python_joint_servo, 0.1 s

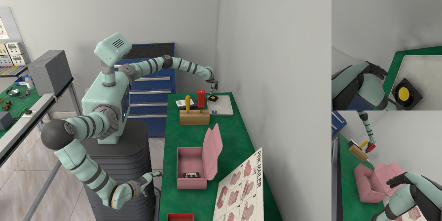R joints 37 129 -93 128 26 57 8, 265 -387 970, 35 35 -87, 61 61 50, 81, tips 13 -11 103, 18 88 105, 3 90 106. L joints 79 64 -92 55 86 -67 98, 626 519 908, -1 0 -100, -54 -84 1, 75, tips 13 4 105, 18 -83 106, 3 -82 105. Torso joints 257. Base. Camera 388 -1016 1745, -7 84 -55, 100 4 -6
right.servo_j([0.641, 2.258, -1.627, 2.236, 0.455, 0.997, 0.134])
right.gripper.move(0.081)
right.move_thumb(0.013, -0.011, 0.103)
right.move_index(0.018, 0.088, 0.105)
right.move_middle(0.003, 0.090, 0.106)
left.servo_j([1.387, 1.113, -1.611, 0.955, 1.503, -1.166, 1.714])
left.gripper.move(0.075)
left.move_thumb(0.013, 0.004, 0.105)
left.move_index(0.018, -0.083, 0.106)
left.move_middle(0.003, -0.082, 0.105)
torso.move(0.257)
base.move(0.000, 0.000, 0.000)

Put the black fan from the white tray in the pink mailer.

right.servo_j([0.641, 2.255, -1.624, 2.234, 0.456, 0.994, 0.138])
right.move_thumb(0.013, -0.010, 0.103)
right.move_middle(0.004, 0.089, 0.106)
left.servo_j([1.380, 1.101, -1.612, 0.942, 1.494, -1.157, 1.716])
left.gripper.move(0.074)
left.move_middle(0.003, -0.083, 0.105)
